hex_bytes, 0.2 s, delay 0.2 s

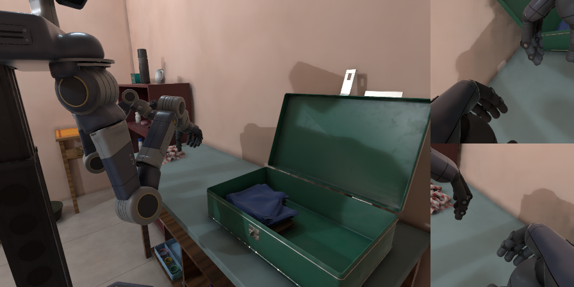R -130 255 862, -20 94 29, 54 -14 83, 42, tips 15 19 125, 21 75 125, 4 75 125, -13 76 122, -28 78 109. L -217 255 983, 18 98 -4, -98 17 -12, 42, tips 15 -18 124, 21 -75 125, 4 -75 125, -13 -76 122, -27 -78 109. Base. Camera 450, -1 28 96, 100 3 0

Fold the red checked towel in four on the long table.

80080080080080080090C80080080080080080080080080080080080080080080080080080080080080090D8008008008008008008008008008008008008008008007C6B1E7FF
